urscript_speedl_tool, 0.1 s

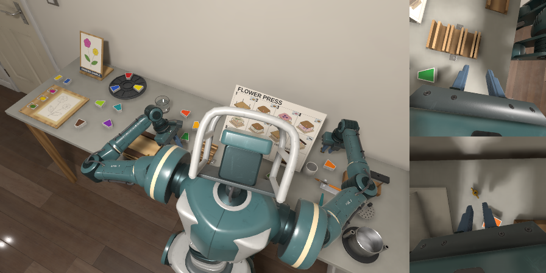R 641 990 722, 3 99 14, 98 0 -22, 22. L -83 936 665, 44 87 -22, -43 -1 -90, 40. Base. Camera 1046, 3 78 62, 100 -4 0

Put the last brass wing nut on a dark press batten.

speedl(in_tool([0.081, 0.001, 0.054, 0.02, 0.02, -0.37]), a=5) # right
rq_move(204) # right
speedl(in_tool([0.000, 0.000, 0.000, 0.00, 0.00, 0.00]), a=5) # left
rq_move(163) # left
set_base([0.000, 0.000, 0.00])
